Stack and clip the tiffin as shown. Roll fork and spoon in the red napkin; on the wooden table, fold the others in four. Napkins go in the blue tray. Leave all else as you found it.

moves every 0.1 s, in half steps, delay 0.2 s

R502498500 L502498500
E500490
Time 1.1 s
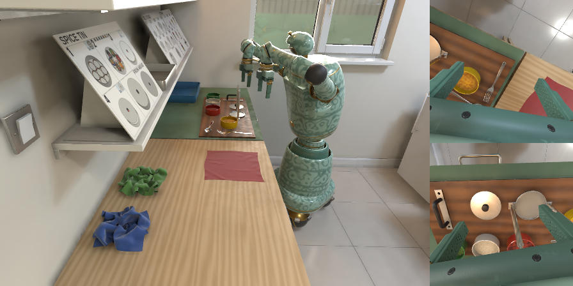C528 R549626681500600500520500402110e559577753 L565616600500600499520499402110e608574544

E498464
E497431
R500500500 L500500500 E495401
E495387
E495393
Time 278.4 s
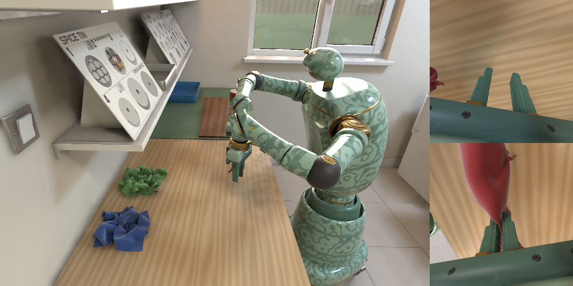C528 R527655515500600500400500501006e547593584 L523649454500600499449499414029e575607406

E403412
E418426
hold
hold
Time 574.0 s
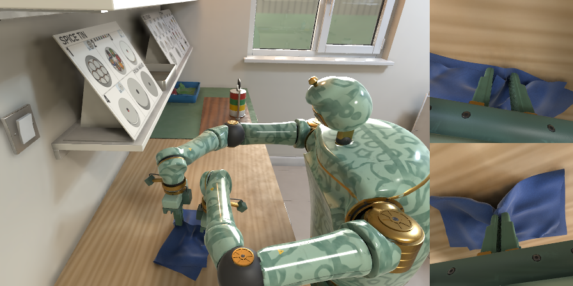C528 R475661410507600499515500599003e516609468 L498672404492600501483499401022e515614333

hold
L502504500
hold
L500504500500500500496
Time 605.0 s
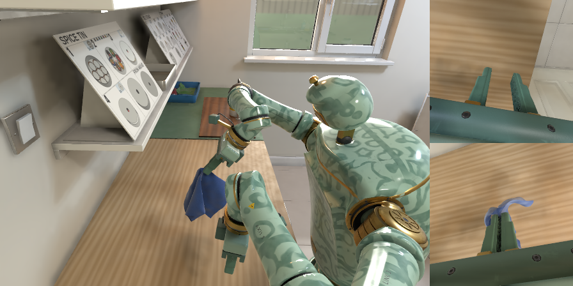C528 R495618421439579504507501600003e524581491 L511642359490599502483500402031e544596291

hold
hold
R502500500500500502500
hold
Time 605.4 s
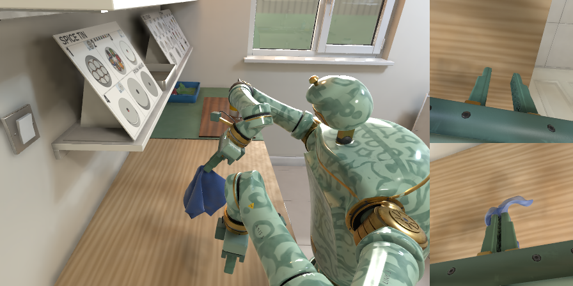C528 R495618421439579504507501600003e524580491 L511642359490599502483500402031e544596291

hold
R500498500
hold
hold
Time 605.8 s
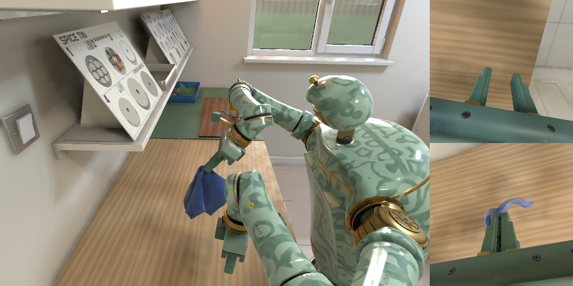C528 R495618421439579504507501600003e524580491 L511642359490599502483500402031e544596291

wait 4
R502498502500504498500
R502498502500508498500e504488496 Le500498500
R502500504498514498500e508480494
R504500506498518496500
R504498506498524494500
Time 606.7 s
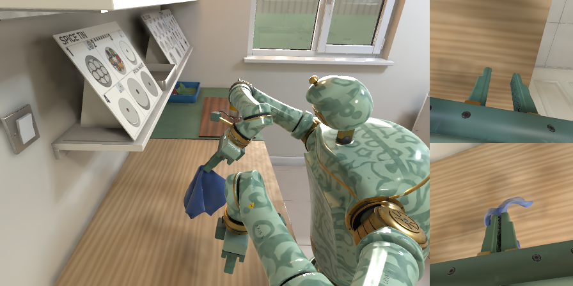C528 R495618422440580507513501599003e525578490 L511642359490599502483500402031e544595291

R506498508498528494500
R504500508498530494500
R504500508498530494500
R506498508498530494500e503486482
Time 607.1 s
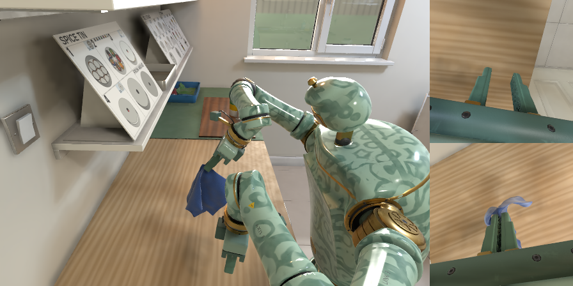C528 R496618423446582517532502595003e526576486 L511642359490599502483500402031e544595291

R506498508496530494500e507480486 Le498506500
R506500508496530494500
R504502508498528494500
R504500508498528492500
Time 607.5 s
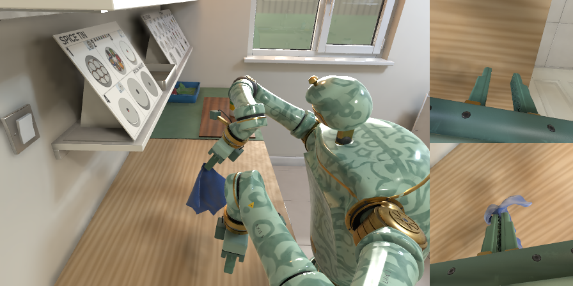C528 R496618425453585525550502587003e527573483 L511642359490599502482500402031e543596291

R508498508496530494500
R508498508496530494500
R504500508496530494500e508486492
R504500508494530494500e506490496
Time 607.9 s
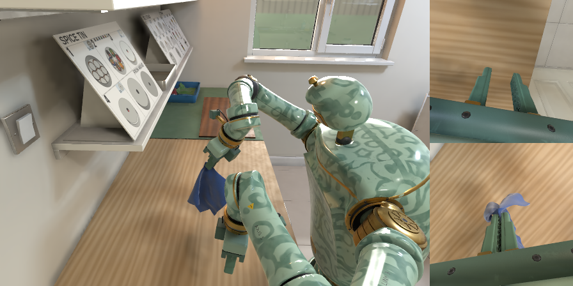C528 R497618427465588532569501572003e527572480 L511642359490599502482500402031e543596291

R506500510492528496500
R507500512492528498500
R504502510494528498500
R504502510492530496500
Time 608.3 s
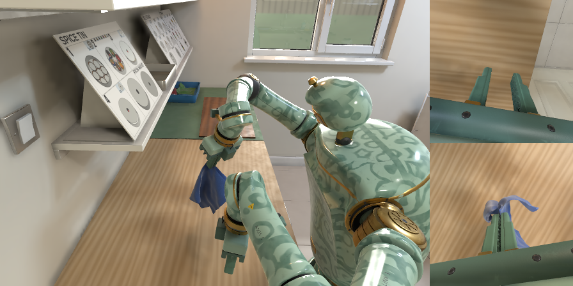C528 R498618429475590534583502556002e527571481 L511642359490599502483500402031e543596291

R504502510492530496500
R504500510492530496500
R506500510492530496500e500502510
R506500510492528496500e501502512
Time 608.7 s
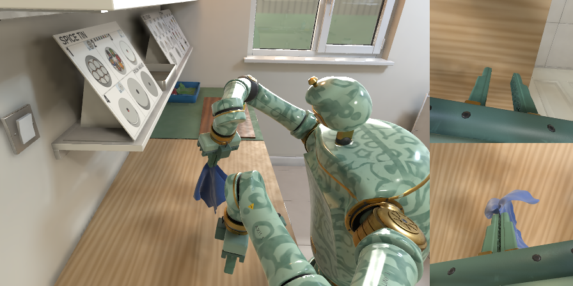C528 R499619431483593534592502539002e526573482 L511642359490599502483500402031e543596291

R504500510492528498500e499506512
R504502510492530496500
R504502508492530496500
R504500508492526498500
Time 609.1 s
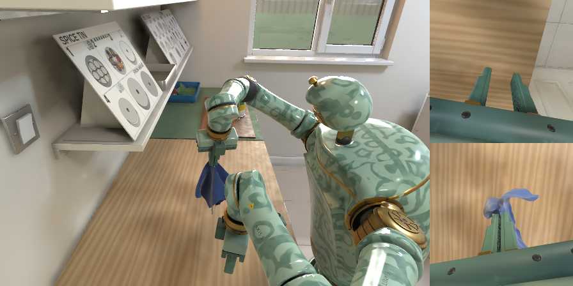C528 R500619433492595531598502518002e526574484 L511642359490599502483500402031e543596291

R504500506494522498500
R504500506496516498500
R502500504498510498500
hold
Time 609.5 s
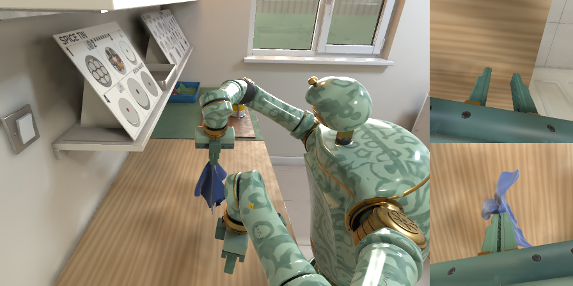C528 R500620434500596526600500499002e525577487 L511642359490599502483500402031e543596291

hold
hold
hold
hold
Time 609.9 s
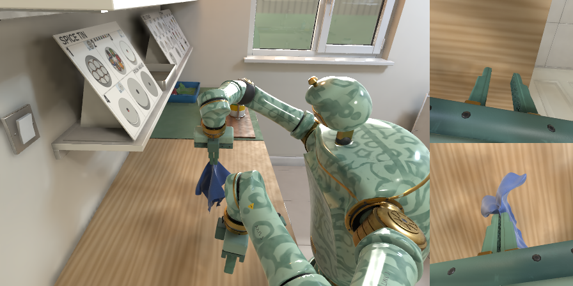C528 R500620434501597526600500497002e525577487 L511642359490599502483500402031e543596291

hold
hold
hold
hold
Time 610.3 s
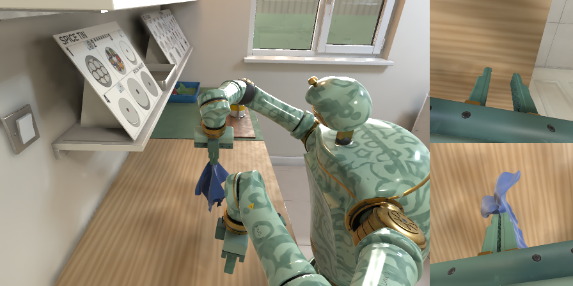C528 R500620434501597526600500497002e525577487 L511642359490599502483500402031e543596291

hold
hold
hold
hold
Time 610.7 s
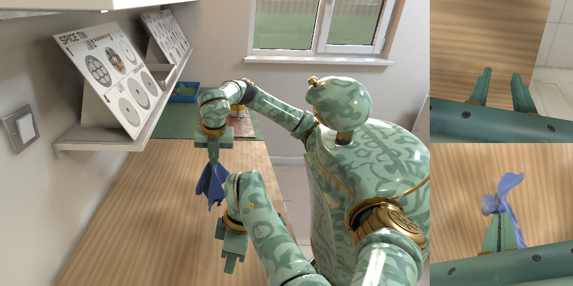C528 R500620434501596526600500497002e525577487 L511642359490599502483500402031e543596291

hold
hold
hold
hold
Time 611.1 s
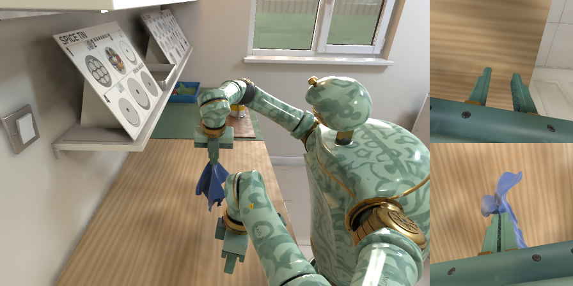C528 R500620434501596526600500497002e525577487 L511642359490599502483500402031e543596291

L502498504500504502500
L500498506502508502500
L498496510506516502500
L497496514508522502503
L497494518510526504500
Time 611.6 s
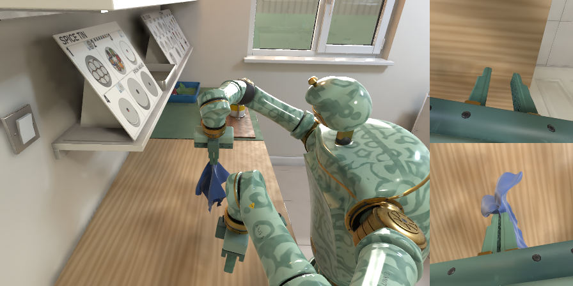C528 R500620434501597526600500497002e525577487 L511642360489599504478501402031e543597291

L497494522512530503500
L497494522512532503500
L497494522512532503503
L497494522512534503500
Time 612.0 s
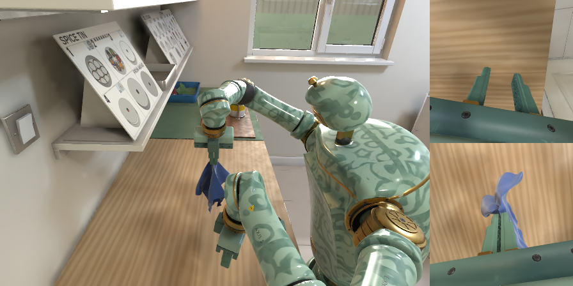C528 R500620434501597526600500497002e525577487 L510641364489599513459508409034e543600291

L497494522512534505500
L497494522512532503500
L497492522512532503503
L497492524514532505500
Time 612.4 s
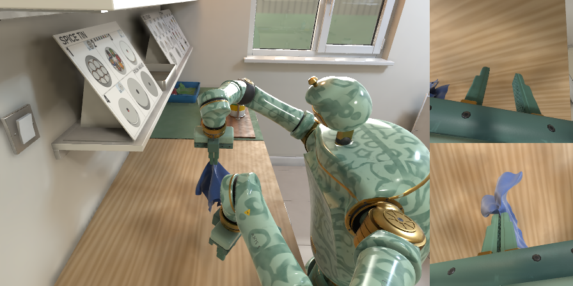C528 R500620434501597526600500497002e525577487 L509640369492596526435514425037e542604291

L497494524514532507503
L499496524514530509500
L499496524515530511504
L501494524517528511500
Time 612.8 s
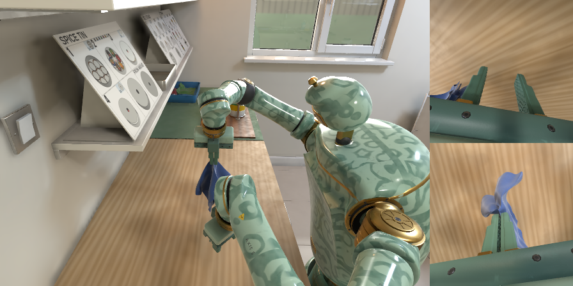C528 R500620434501597526600500497002e525577487 L508639373495593535421517441043e541607292

L501494526517528513503
L499494526517528513500
L499494526517528513503
L501496524517526513500
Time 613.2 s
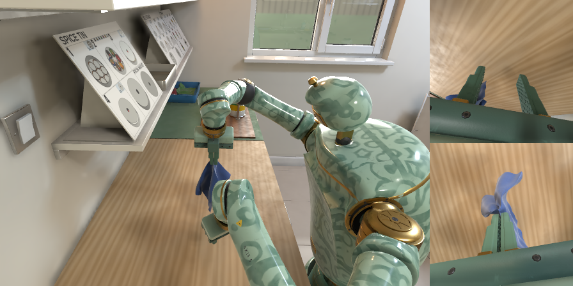C528 R500620434501597526600500497002e525577487 L508638379495588547409515462050e541612292

L501496524517526515504
L501494526517528515500
L501494524517528513500
L501494522515524511500
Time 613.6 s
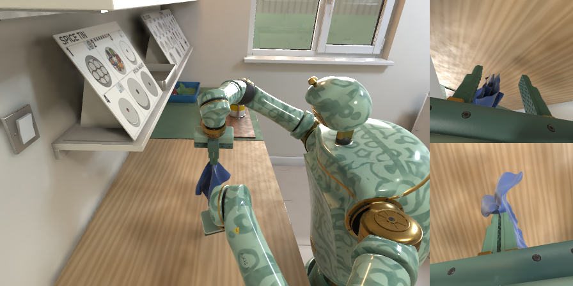C528 R500620434501597526600500497002e525577487 L508637385498581559401508485057e540617292

L501496518512520509503
L503496514510516508500
L502498510506510506500
hold
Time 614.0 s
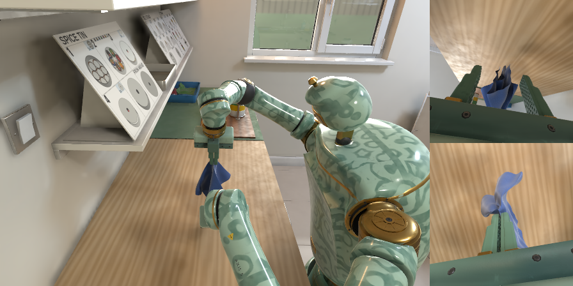C528 R500620434501597526600500497002e525577487 L508636388502576565400502501060e539621294

hold
hold
L500500502504500500497
L498504508510500500492
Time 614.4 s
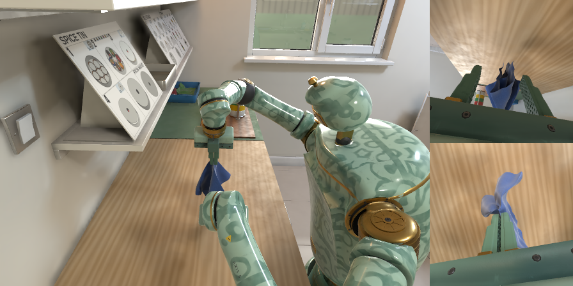C528 R500620434501597526600500497002e525577487 L508636389502575567400500504060e539621294

L497510514518500499500
L497514520524500499491
L497516524528500499500
L497518528532498499491
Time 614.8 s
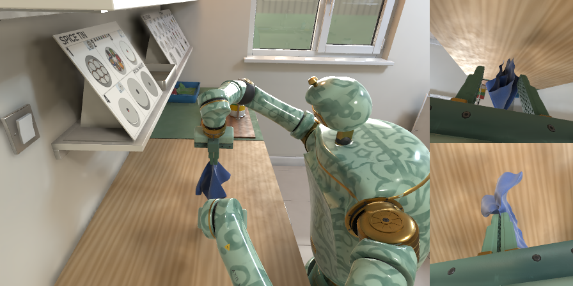C528 R500620434501597526600500497002e525577487 L507638392503566575400500504043e541627294

L498518534536498498500
L498518538536500498493
L498514536532500499500
L497510532528498499497
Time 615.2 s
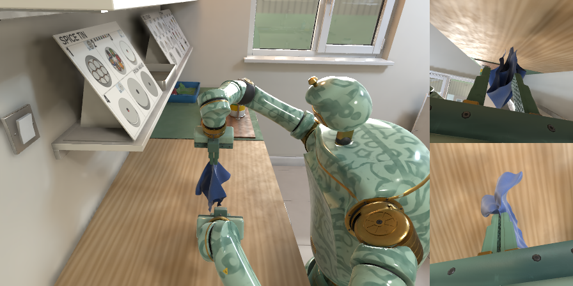C528 R500620434501597526600500497002e525577487 L506642399504546589400500504027e545638295

L499506524520498501500
L501504516512500501500
L500500508506500500500
hold
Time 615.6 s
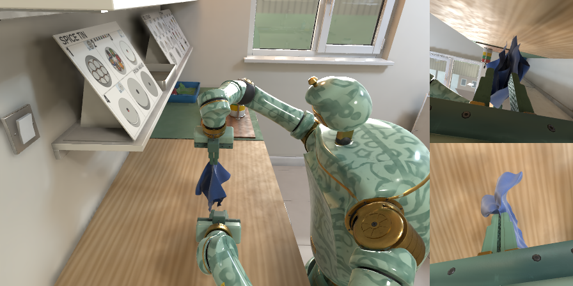C528 R500620434501597526600500497002e525577487 L506644405503531595400499504024e546646298

L502498500
hold
hold
hold
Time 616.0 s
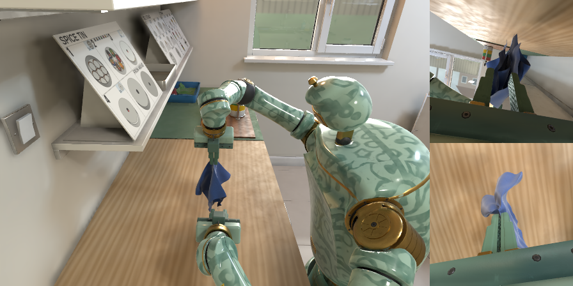C528 R500620434501597526600500497002e525577487 L506644405503531595400500503024e547647298

L500498504502500500495
L500496508504500500485
L499494514508500500500
L499492516510500500492
L499492518510500500500
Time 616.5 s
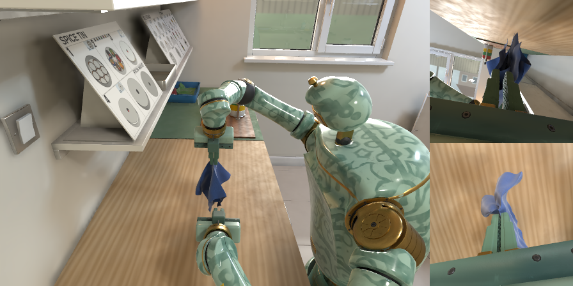C528 R500620434501596526600500497002e525577487 L505644407503528596400500503008e546648299

L499492518508500500500
L501494518506500500500
L501496518506500500500e494504510
L503496518506500500500
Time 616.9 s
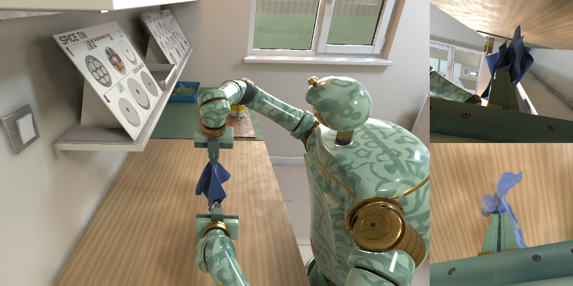C528 R500620434501596526600500497002e525577487 L505642410504522597400500504000e545651302

L503496516
L503498516504500500500
L501498516504500500510
L501498514502500500509
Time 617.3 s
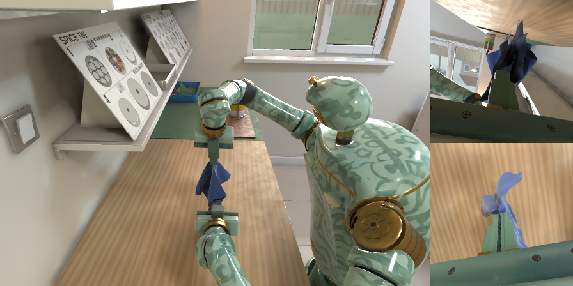C528 R500620434501596526600500497002e525577487 L505642414504519598400500504000e544652305

L502498508502500500511
L502498504
hold
hold
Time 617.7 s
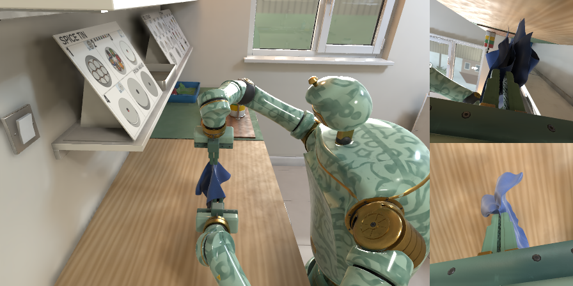C528 R500620434501596526600500497002e525577487 L505642416504517598400500504008e544653306

hold
hold
hold
hold
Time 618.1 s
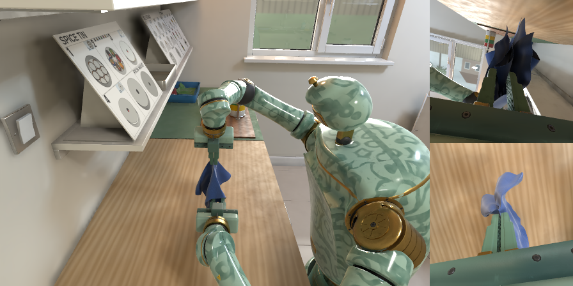C528 R500620434501597526600500497002e525577487 L505642416504517598400500504017e544653306

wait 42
L500498500500500502508
L500498502
L502500504500500500507
L502502506
